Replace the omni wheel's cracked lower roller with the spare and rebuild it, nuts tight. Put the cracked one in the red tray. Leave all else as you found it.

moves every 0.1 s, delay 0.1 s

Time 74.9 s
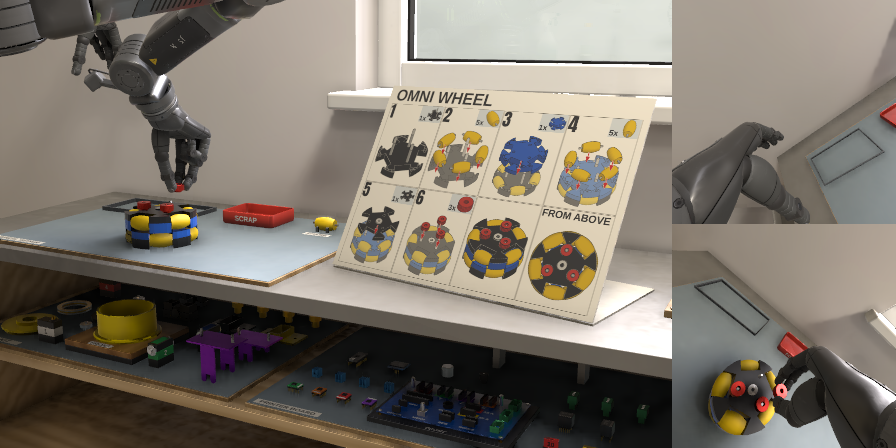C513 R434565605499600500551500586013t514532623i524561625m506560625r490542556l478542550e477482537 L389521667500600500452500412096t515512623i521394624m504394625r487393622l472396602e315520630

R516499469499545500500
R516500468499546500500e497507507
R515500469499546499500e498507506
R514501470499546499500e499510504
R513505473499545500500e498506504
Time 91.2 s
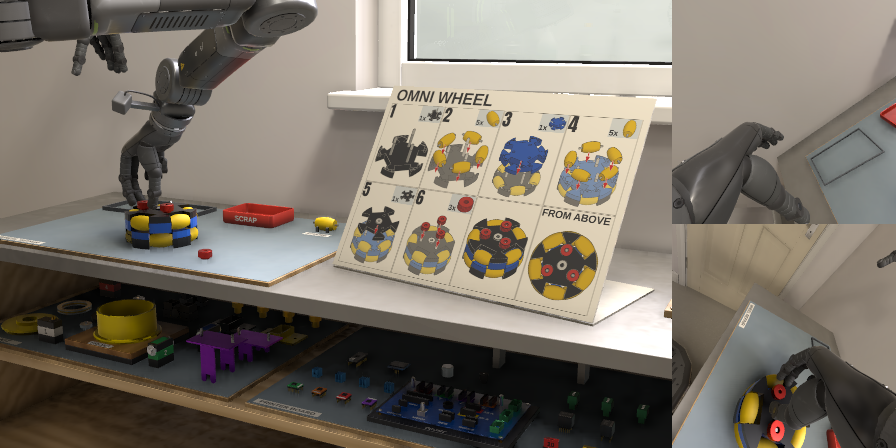C513 R419572608500600500429500570028t515525625i523569626m506569625r490540566l479539560e479492535 L389522667500600500452500412096t515512623i521394624m504394625r487393622l472396602e315520630

R499499499500498500500t500504500i500495500m500495500
Rt500504499i500498500m500499500
R500499499501498500500t500509497i500496498m500497498r500500498l500501498
R499499499501497500500t501514496i499494498m500495498r500500497l501500497
R499499500500494500500t501513496i499494498m500494498l501501497
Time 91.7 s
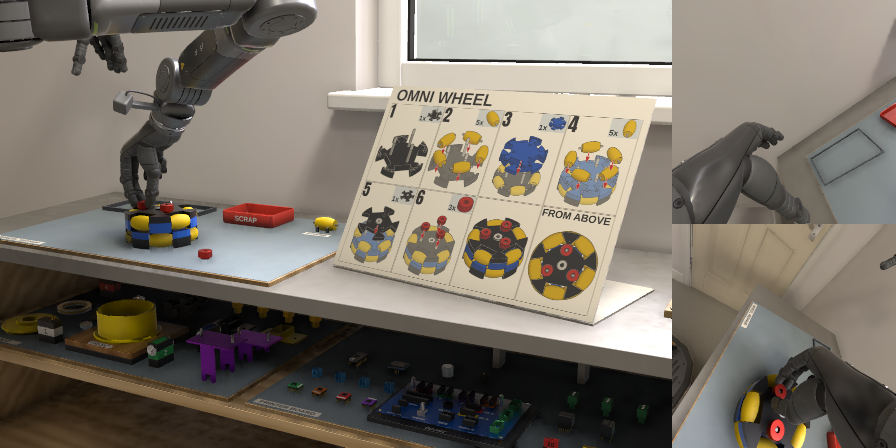C513 R419572608500600500427500568015t515532624i523562625m506563625r490540566l478539559e479492535 L389522667500600500452500412096t515512623i521394624m504394625r487393622l472396602e315520630

R499498500500487500500t501513496i499494498m500494498r500500497l501501497
R500499500500478500500r500500497
R500499500500468500500l500500498
R499499499500459500500t499513496r500500497l500500498
R499499499500452500500l500500498
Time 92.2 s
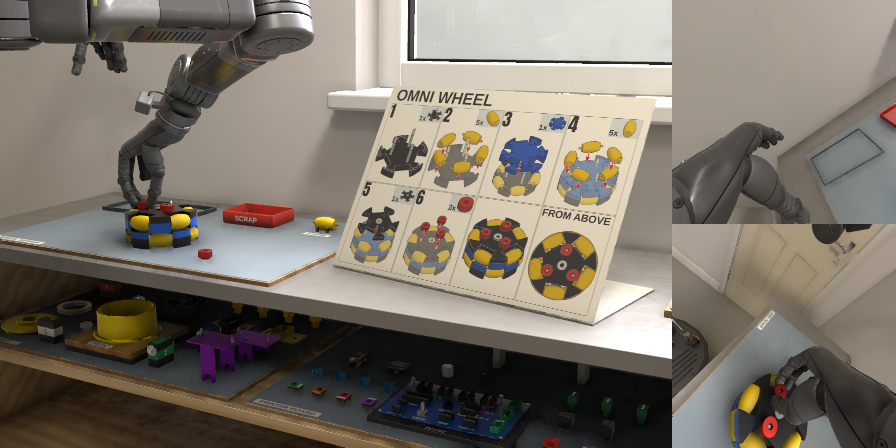C513 R419573608500600500409500542013t517533624i523561625m506562625r491540561l479540555e478499537 L389521667500600500452500412096t515512623i521394624m504394625r487393622l472396602e315520630

R499499500500447500500
R499499500500445500500r499501498l500501498
R499499500500444500500
R499498499500444499500
R498499499500444499500r500501499l500501499
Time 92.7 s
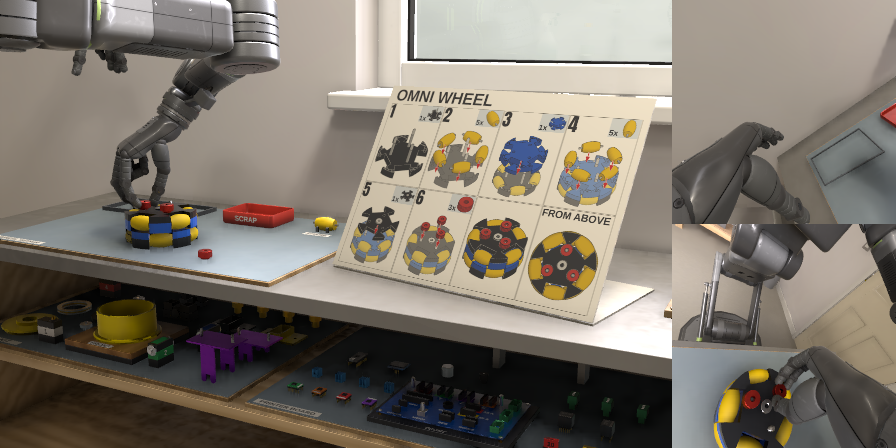C513 R419573608499600500413499451013t516533624i523561625m506562625r490541558l479541552e465506554 L389522667500600500452500412096t515512623i521394624m504394625r487393622l472396602e315520630

R498499499500445499500
R499498499500444499500
R499499499500444498500r500501499
R500499499501445498500
R500498499501445499500
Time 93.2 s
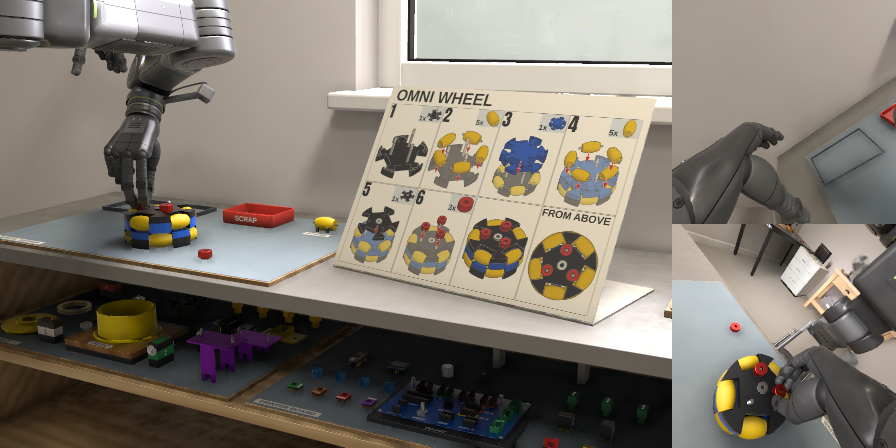C513 R418573608499600500495500400013t516533624i523561625m506562625r490542556l478542551e449504568 L388522667500600500452500412096t515512623i521394624m504394625r487393622l472396602e315520630

R500499499500444499500e489483507
R501499499500443499500
R501499499501444499500
R501499499501445499500
R501499499501444499500
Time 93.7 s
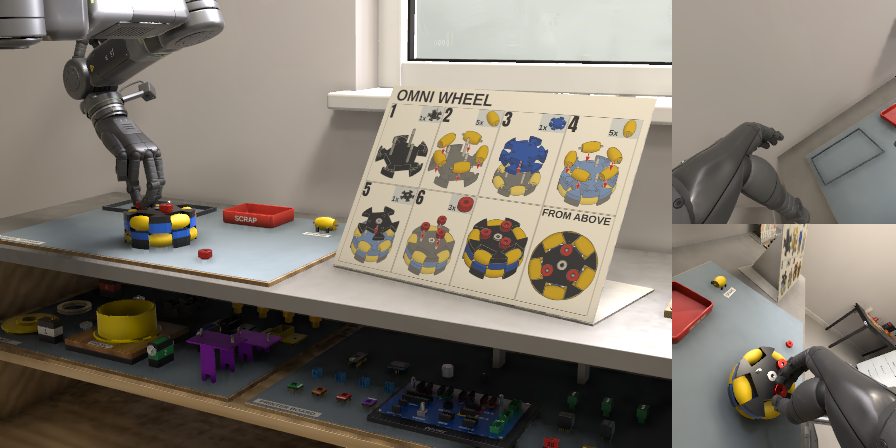C513 R418572608499600500581500442013t516533624i523561625m506562625r490542556l478542551e445495570 L388522667500600500452500412096t515512623i521394624m504394625r487393622l472396602e315520630

R501499499501445500500
R502499499500445500500
R502499499500445500500e528490479
R502499499500445500500
R502499499500445500500
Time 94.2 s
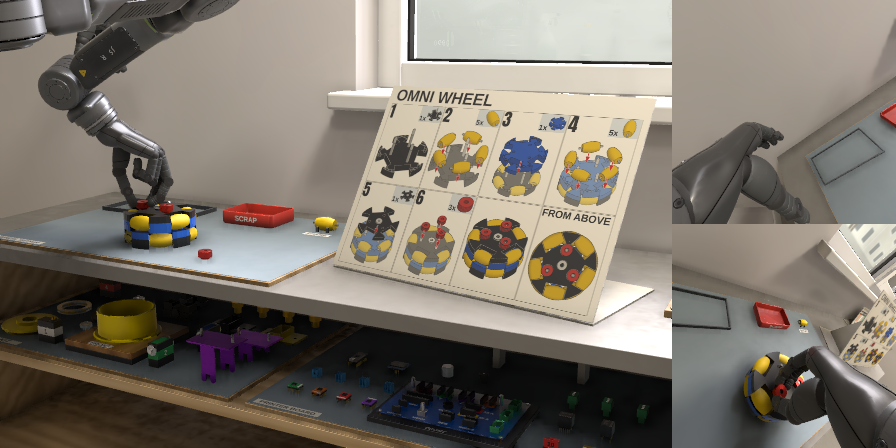C513 R418572608500600500592500539013t515533624i523560625m506562625r490542556l478542551e454486564 L388521667500600500452500412096t515512623i521394624m504394625r487393622l472396602e315520630

R502499499501446500500
R502499499501450500500
R502499499500454501500e528500466
R502499500500463501500e528512467
R502499500501473501500e521516474
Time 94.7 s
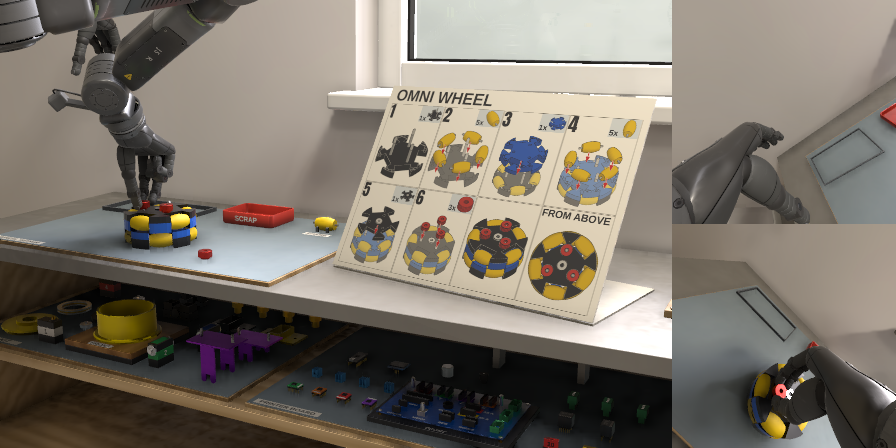C513 R418572607501600499523501597013t516533624i523561625m506562625r490542556l478542551e469481549 L388522667500600500452500412096t515512623i521394624m504394625r487393622l472396602e315520630

R502499500501485500500
hold
R501499501
hold
Rt499510497i499496499m500496498r500501500
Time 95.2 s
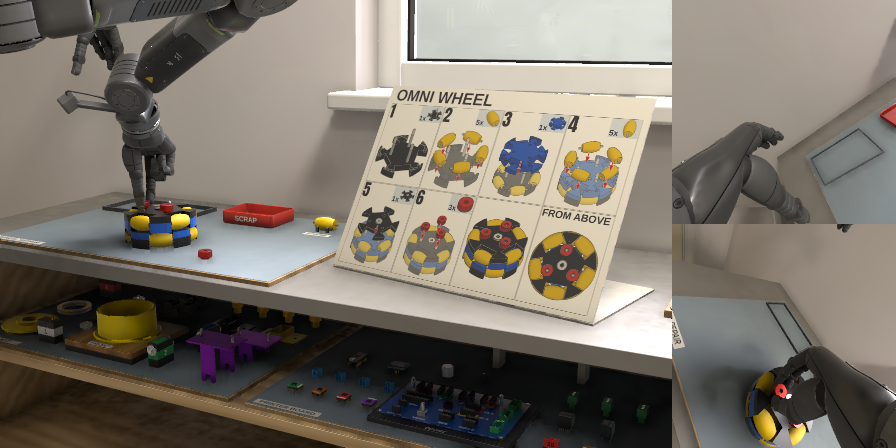C513 R418572607501600500497500600013t516533624i523561625m506562625r490542556l478542551e475485542 L388521667500600500452500412096t515512623i521394624m504394625r487393622l472396602e315520630

Rt500504499i500499500m500499500r500501500
R501499501500502501500t500499500i500501500m500501500r500499500
R501499501500503501500t500499500i500501500m500501500r500499500
R501499500500504500500t500499500i500502500m500502500
R500499499500505500500t500499500i500503500m500503500
R499498499500507500500t499494499i500506500m500506500r500500501l500499501
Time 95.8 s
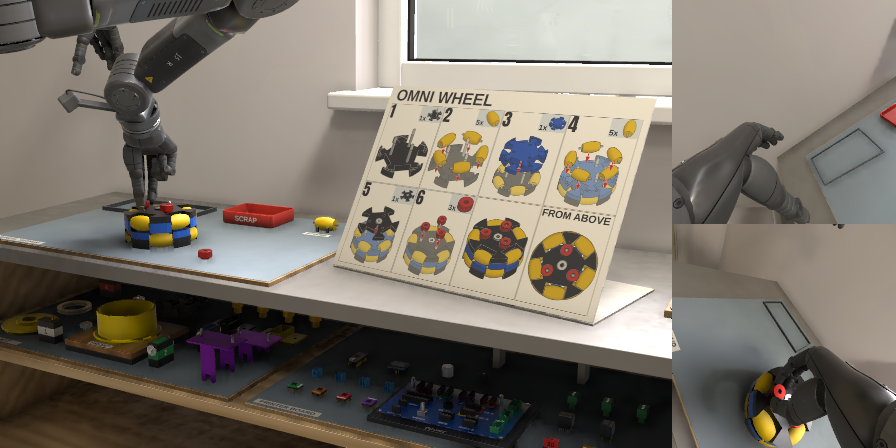C513 R419572608500600500501500600019t517530625i524563625m506564625r490542556l478542551e475485542 L389522667500600500452500412096t515512623i521394624m504394625r487393622l472396602e315520630

R499498499500514500500t498493499r500498503
R499498499500522500500t499495500r500499506l501498505
R499498499500532500500i500502500r500499504l500499504
R499498499500541500500r500500503l501498504
R499498499500548500500r500500502l501498503
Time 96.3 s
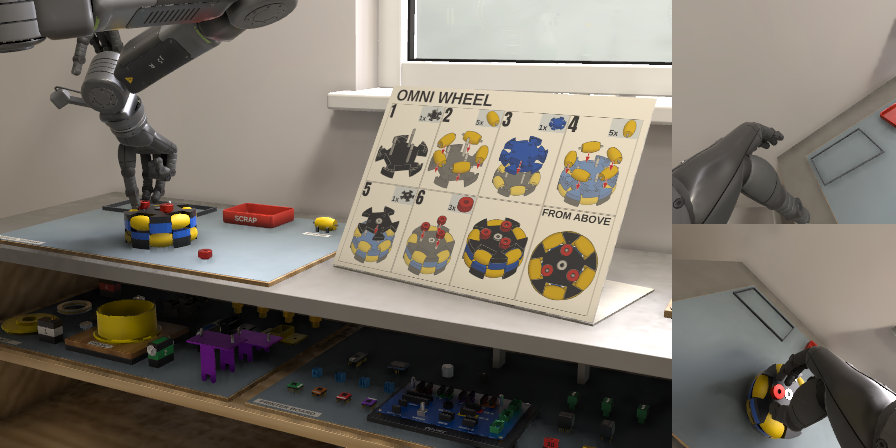C513 R418572608500600500539500592031t515523624i524569625m506569625r490540561l478540555e472489547 L389522667500600500452500412096t515512623i521394624m504394625r487393622l472396602e315520630

R499498500500553499500l501499503
R499499500499555499500r500500502
R499499499499555500500r500500502
R499500499500555500500r500500502l500501501e470511524
R499500499500556499500e468492524
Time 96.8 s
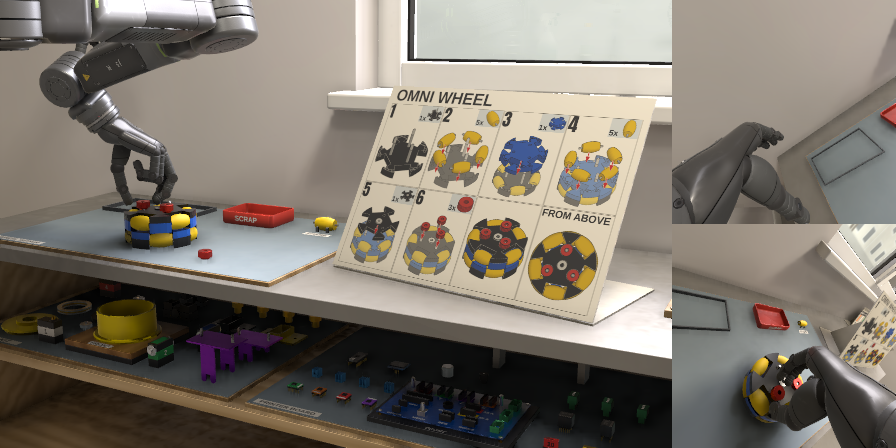C513 R418571608499600500598501520031t515523625i524569625m506569625r490540565l479538559e458498562 L388522667500600500452500412096t515512623i521394624m504394625r487393622l472396602e315520630

R500498500499555499500e469485521
R500498500500555500500e476488515
R500498500500555500500
R501499500500555500500
R501499499500555501500e500514500
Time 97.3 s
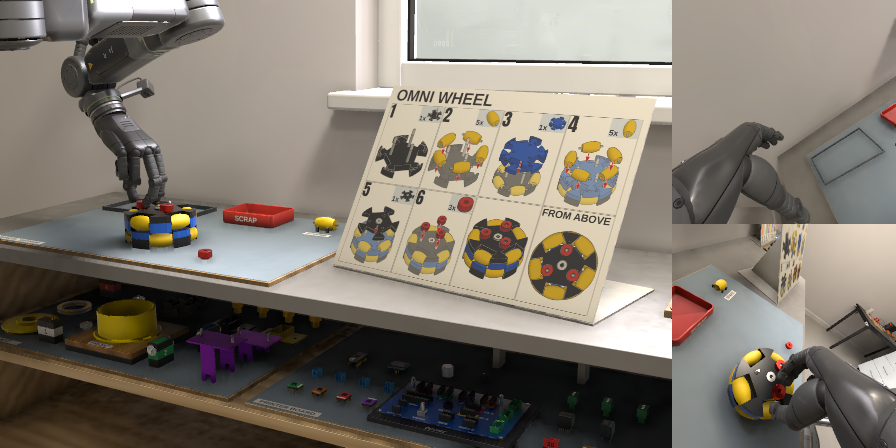C513 R418571608501600500568500427031t515523625i524569625m506569625r490540565l479539559e445496571 L388522667500600500452500412096t515512623i521394624m504394625r487393622l472396602e315520630

R502499498500554500500
R501499499500554500500
R501500499501555500500
R501500498501554500500
R502499498501555500500
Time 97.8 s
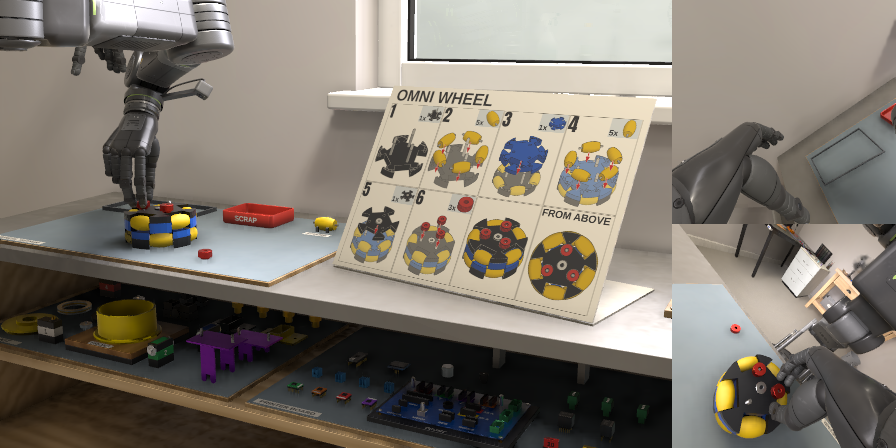C513 R418571608501600500476500403031t515523625i524569625m506569625r490540565l479539559e449502568 L388522667500600500452500412096t515512623i521394624m504394625r487393622l472396602e315520630

R501500498500555501500
R501500498501555501500
R500500498501554500500
R500500498501555500500
R500500498501555500500
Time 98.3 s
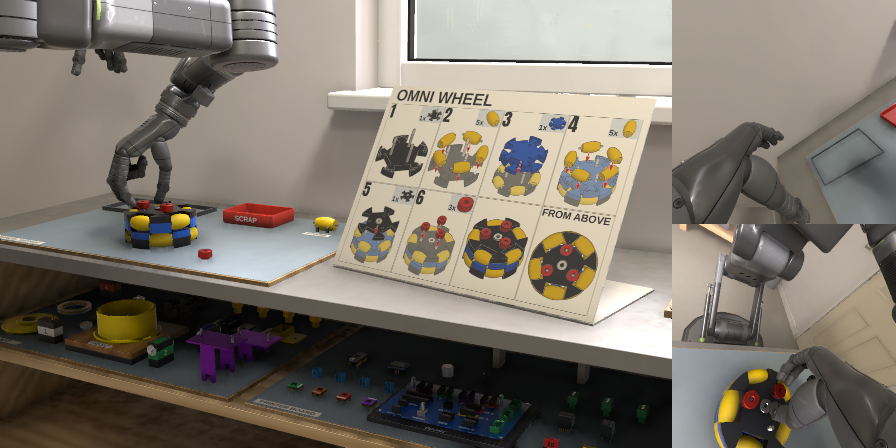C513 R419572608501600499405501469031t515523625i524569625m506569625r490540565l479539559e467505553 L389522667500600500452500412096t515512623i521394624m504394625r487393622l472396602e315520630

R500500498501554500500
R499500499501550500500
R498500499502545500500
R498499499502536500500
R498499499501527501500
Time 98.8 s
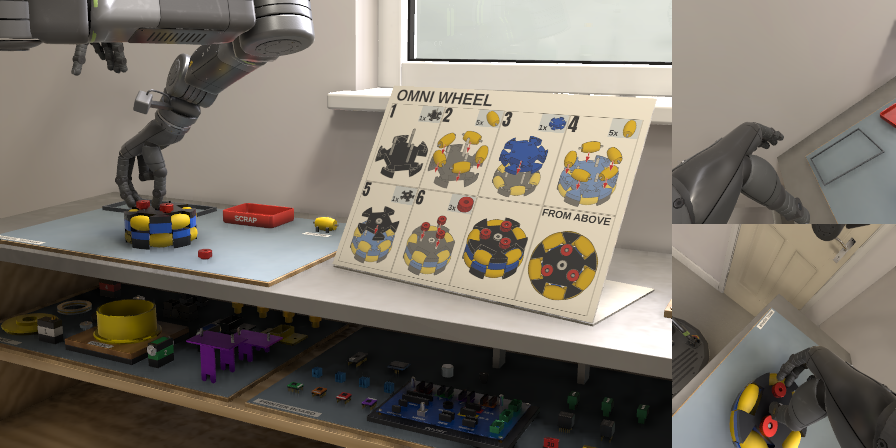C513 R419573608501600500417501556031t515523625i524569625m506569625r490540565l479539559e479498536 L389522667500600500452500412096t515512623i521394624m504394625r487393622l472396602e315520630

R498499499500515501500
hold
hold
hold
Rt500506500i500496501m500496501
R499498499501499500500i500491501
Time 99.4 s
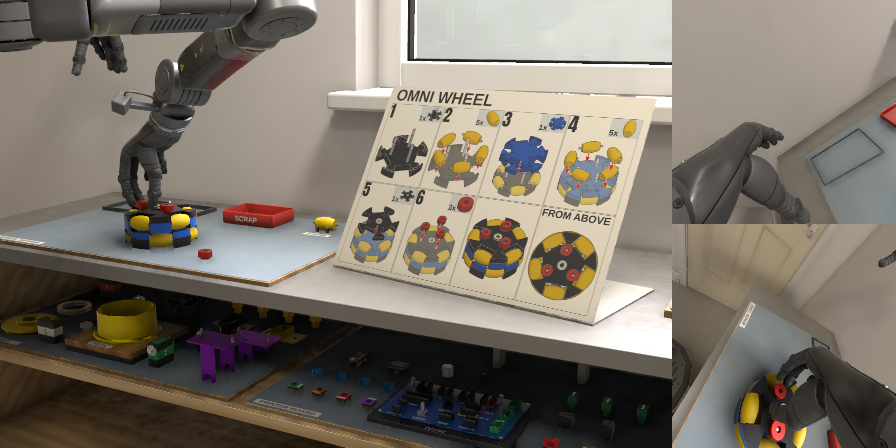C513 R419573608500600500429500570031t515523625i524569625m506569625r490540565l479539559e479493535 L389522667500600500452500412096t515512623i521394624m504394625r487393622l472396602e315520630

Rt500505500i500495500m500495500
R499499499500499500500t500505500i500495500m500494500
R499499499500498500500t500502499i500497499m500499499
R499498499500497500500t500506498i499494499m500497499r500500499l500500499
R499498499500496500500t501511497i499493498m500496498r500500497l500500497
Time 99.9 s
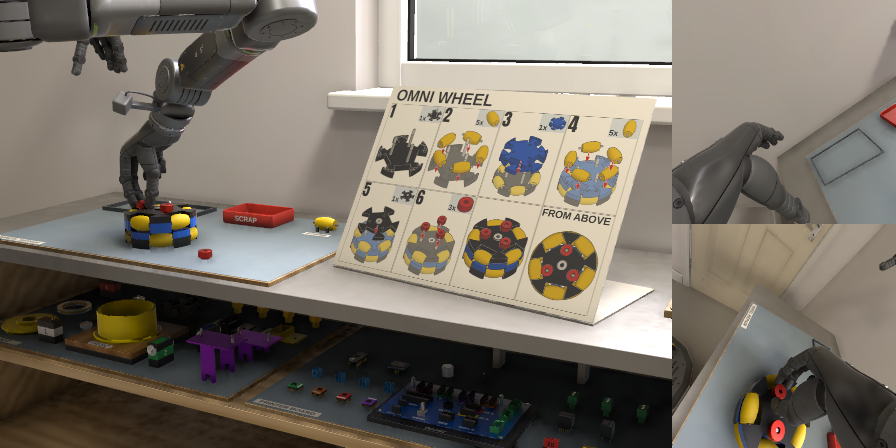C513 R418572608500600500427500568017t515530624i524561626m506563625r490540565l479539559e479493535 L389522667500600500452500412096t515512623i521394624m504394625r487393622l472396602e315520630

R499498499500495499500t500507498i499496499m500498499
R500499499500488499500t500505499r500500497l501500497
R500499500500478500500t500507498m500498499r500500497
R500499500500468500500t500508498i500495498l501501498
R500499499500460500500t500509497i499494498m500497499r499500497l500500498
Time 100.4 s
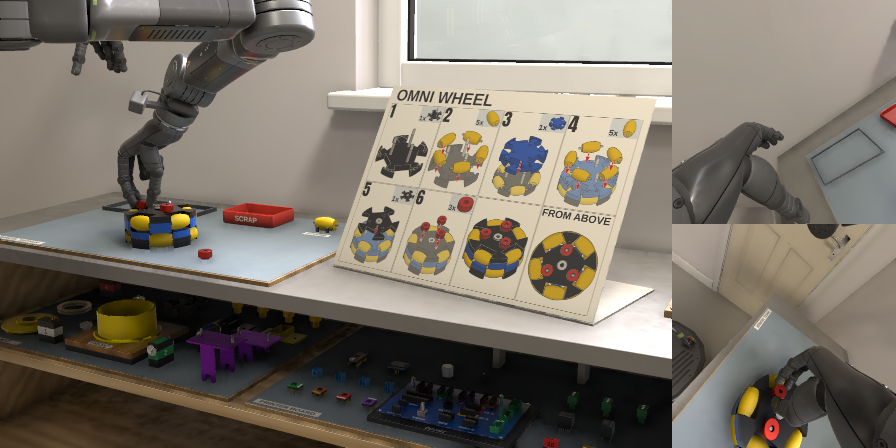C513 R418572608500600500412500548015t516531624i523561626m506562624r491540561l479539555e479497536 L389521667500600500452500412096t515512623i521394624m504394625r487393622l472396602e315520630

R500499500500451500500t500510497i499493498m500496499l500500498
R500498500500447500500t500511497m500495498r500501497l500500498
R499498500500444500500i499492498r500501498l500501498
R499499500500445500500t500512497i499491498m500494498
R499499500500445499500r500501499l500501499
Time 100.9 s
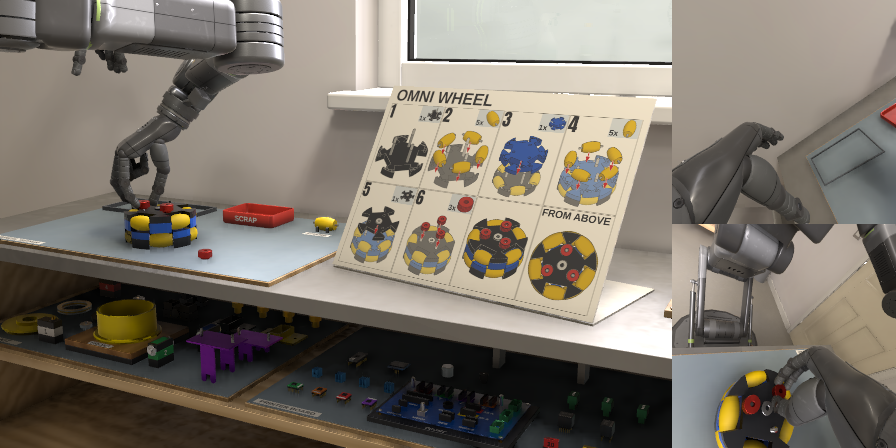C513 R418572608499600500408500460014t516532624i524560626m506561624r490541557l479540552e469506550 L389522667500600500452500412096t515512623i521394624m504394625r487393622l472396602e315520630

R500499500500445499500
R500499500500445499500
R500499500501444499500t500509498i498494498m499497499r499501499l500501499
R499499500501445499500t500507498i499495498m499498499
R499499500501445498500t499505498i499496498l500501500
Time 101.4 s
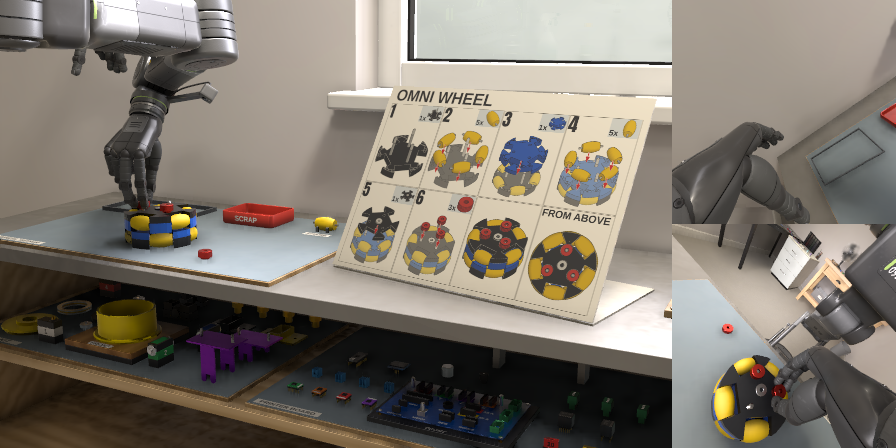C513 R418572608499600500485500401014t516532624i524560626m506561625r490542556l478542551e451505566 L388522667500600500452500412096t515512623i521394624m504394625r487393622l472396602e315520630

R499499499501444498500t499503499m500499500r500500501l501499502
R500499499501444499500t499504499r500500502e490482507
R500499500501444499500t499509498i498493498m500497499
R499499500501444499500t500513496i498492497m500495497
R500499499501444499500i498491497m500494497r500501499l500501499
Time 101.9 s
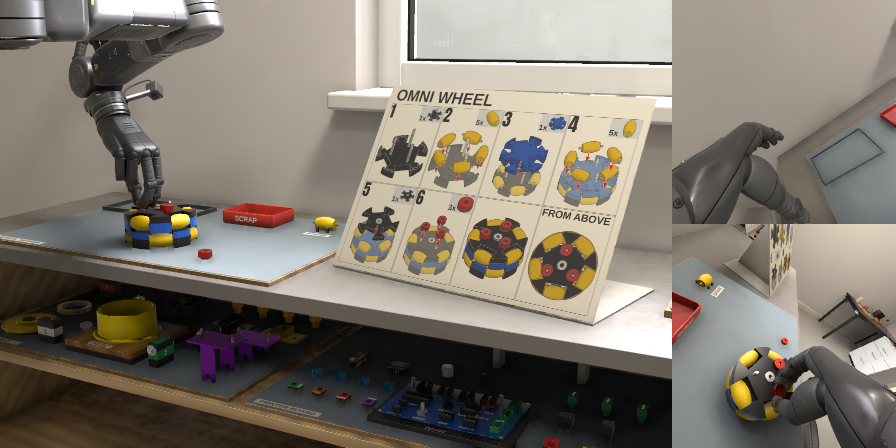C513 R418572608500600500575500434014t516532624i524561626m506562625r490542558l479541552e445497571 L388521667500600500452500412096t515512623i521394624m504394625r487393622l472396602e315520630

R500499499501444500500i498490497r500501498
R500499499501443500500m500494498
R500499499500444500500
R500499499500445500500i499491497e527492480
R500499499500445500500
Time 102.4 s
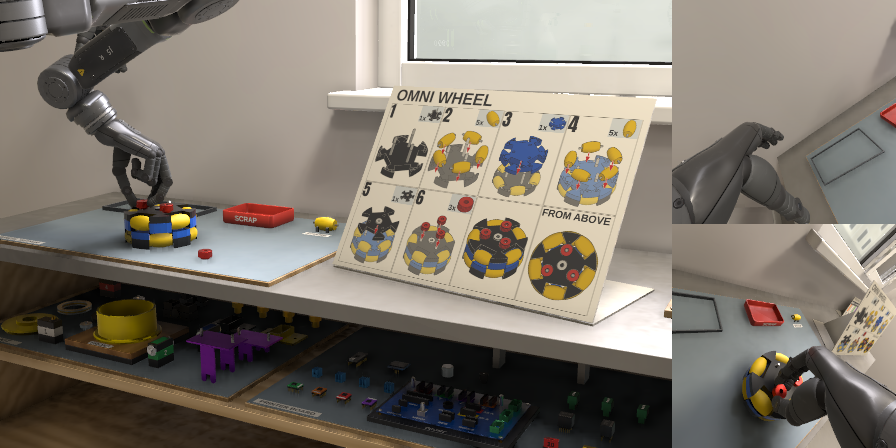C513 R418572608500600500596500529013t515532624i524560626m506561625r490543556l478542551e451487566 L388522667500600500452500412096t515512623i521394624m504394625r487393622l472396602e315520630

R500499499500445500500
R500499499500446500500
R500499499500450501500
R500499499500455501500e529500466
R500499499501463501500e525512469
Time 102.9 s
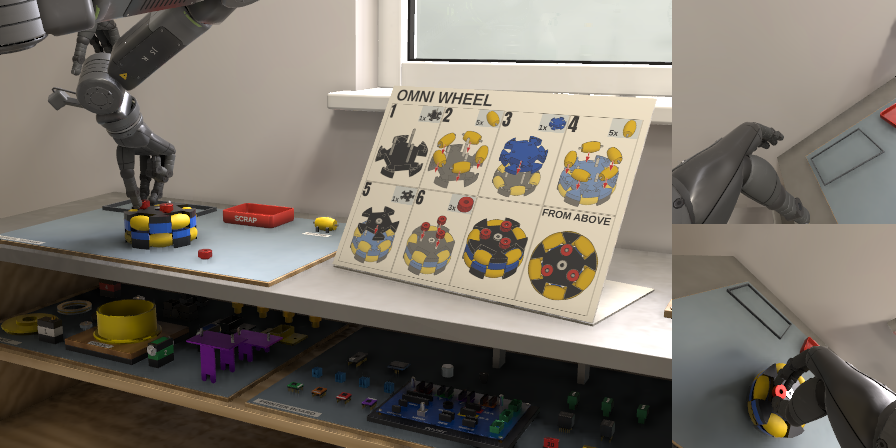C513 R418572608500600499531501595013t515532624i524559625m506561624r490543556l478542551e467482552 L389522667500600500452500412096t515512623i521394624m504394625r487393622l472396602e315520630

R500499499501473500500e517510478
R500499499501485500500t501511497i498494498m500496498l500500499
Rt501510498m500496499
Rt501509498m500497499
R500499500500500500500
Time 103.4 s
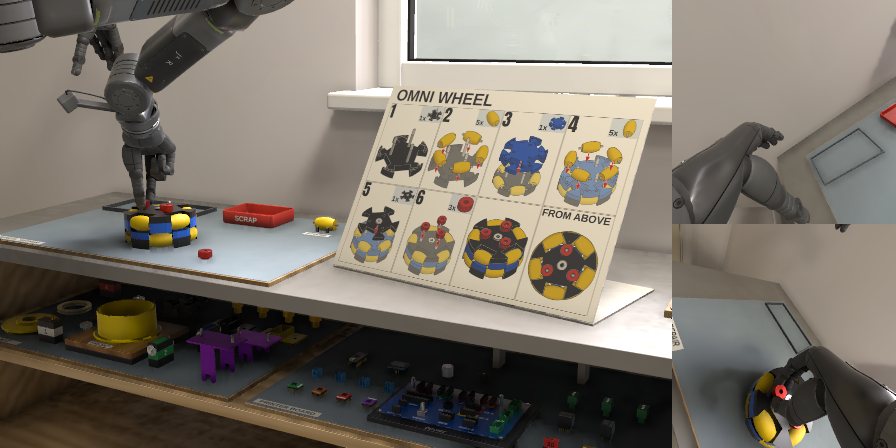C513 R418572608500600500497500600014t515531624i523559625m506561625r490543556l478542551e474484542 L389522667500600500452500412096t515512623i521394624m504394625r487393622l472396602e315520630

Rt501508498i499495499
hold
Rt501505499i500496499m500498499
Rt500502500i500499500m500499500
R500499499500501500500t500499500i500500499m500501500
R500499499500502500500i499502500m500502500
R500499499500503500500t500498500i499502500m500502500
R500499499500504500500t500498500i500502500m500503500
R499498499500507500500t500495499i500507499m500506500r500499501l500499501
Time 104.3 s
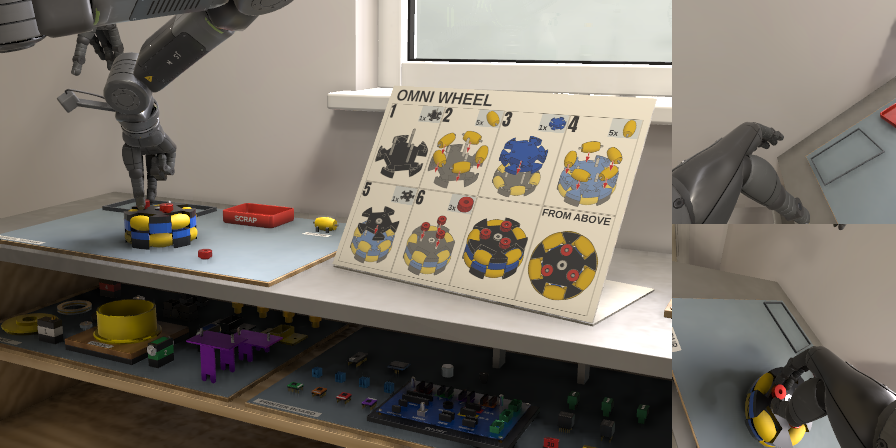C513 R418572608500600500500500600018t515529625i523562626m506562625r490543556l478542550e474484543 L389522667500600500452500412096t515512623i521394624m504394625r487393622l472396602e315520630

R499498499500514500500i500509499m500506500r500500503l501497503
R499498499500522500500t500496500i500506500r500499504l500499504
R499498499500532500500r500497505l501499503
R499498499500541500500r500498506l501500505
R499498499500548500500e473513533
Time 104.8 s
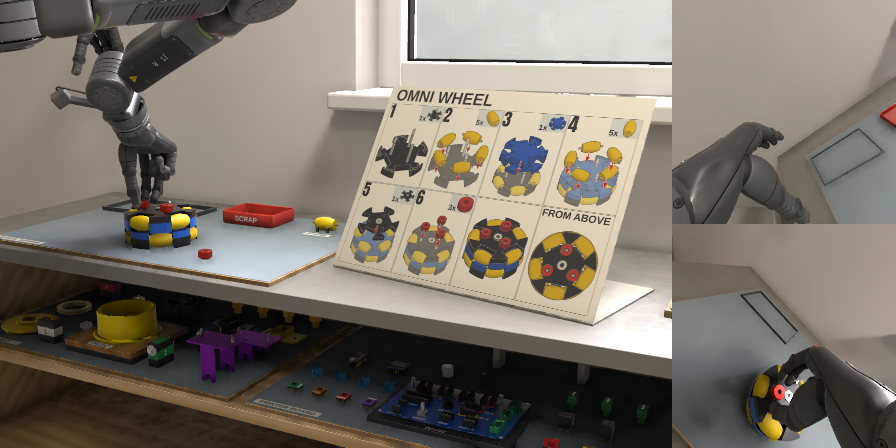C513 R418572608500600500532500595031t515523624i523570625m506569625r490541560l478540554e471488547 L389521667500600500452500412096t515512623i521394624m504394625r487393622l472396602e315520630

R499498499500552499500t500501500r500501503l500500504
R499498500500555499500r500500502
R499499500499555500500
R499500499499555500500e471513523
R500500499499555500500e470500522
